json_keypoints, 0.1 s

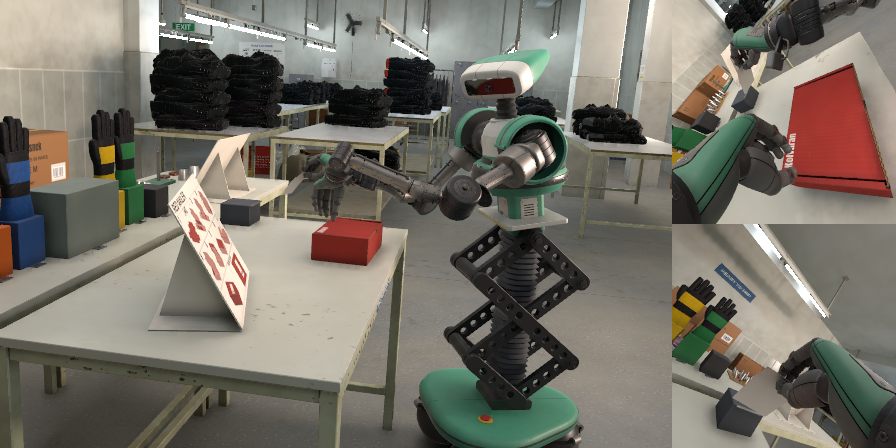R 658 -160 987, 72 -48 -51, 42 -28 86, 0, tips 15 46 122, 21 57 124, 4 58 125, -12 54 121, -27 57 110. L 605 137 917, 1 -10 -99, -13 99 -11, 20, tips 15 -29 124, 21 -64 125, 4 -64 125, -13 -65 122, -28 -67 110. Base. Camera 853 2026 1305, -13 -97 -21, -99 13 5
{"right": {"points": [571.7, -102.6, 1047.8, 653.4, -157.4, 978.3, 661.8, -163.0, 995.5], "thumb": [15.2, 46.5, 122.3], "index": [20.5, 57.3, 124.3], "middle": [4.1, 57.6, 124.7], "ring": [-12.3, 54.1, 120.7], "little": [-27.3, 56.6, 109.6]}, "left": {"points": [603.7, 150.0, 1036.8, 602.5, 157.1, 915.4, 607.6, 117.8, 919.6], "thumb": [14.9, -29.3, 124.5], "index": [21.0, -64.1, 125.3], "middle": [4.0, -64.2, 125.1], "ring": [-12.7, -65.0, 121.7], "little": [-27.8, -66.6, 109.6]}, "base": [0.0, 0.0, 0.000]}

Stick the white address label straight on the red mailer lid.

{"right": {"points": [536.7, -57.3, 1045.2, 619.8, -112.9, 978.1, 627.9, -118.3, 995.5], "thumb": [16.3, 54.7, 119.2], "index": [20.2, 49.5, 121.4], "middle": [3.8, 54.3, 123.4], "ring": [-11.7, 53.2, 120.0], "little": [-27.3, 56.5, 109.7]}, "left": {"points": [604.0, 149.5, 1036.8, 602.8, 156.8, 915.4, 608.1, 117.2, 919.6], "thumb": [14.8, -28.9, 124.4], "index": [21.0, -64.3, 125.3], "middle": [4.2, -64.3, 125.0], "ring": [-12.7, -64.9, 121.7], "little": [-27.7, -66.5, 109.6]}, "base": [0.0, 0.1, 0.000]}
